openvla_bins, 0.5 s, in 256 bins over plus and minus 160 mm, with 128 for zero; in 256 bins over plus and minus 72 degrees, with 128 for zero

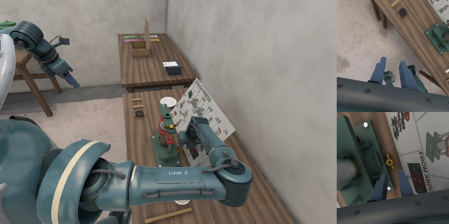R 80 175 821, -23 59 77, 97 5 25, 24. L -383 -117 654, 15 52 84, 79 44 -42, 30. Base. Camera 749, 5 -74 -67

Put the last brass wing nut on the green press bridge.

125 136 139 128 128 129 55 128 128 128 128 128 128 69 128 128 128
